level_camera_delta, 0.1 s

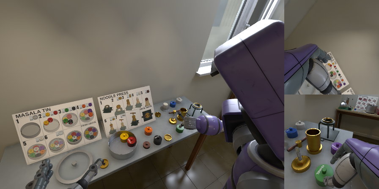R 350 707 688, -24 89 39, 85 0 52, 22, tips 15 21 124, 15 73 125, 6 43 74, -10 40 66. L -136 298 156, 0 18 98, 99 -10 2, 96, tips 15 12 123, 21 -106 124, 4 -106 125, -13 -107 122. Base. Camera 1631, 3 55 84, 100 -6 0

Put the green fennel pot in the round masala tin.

R502501501500500500499t500500500i500500500m500500499r500500499 L500500500
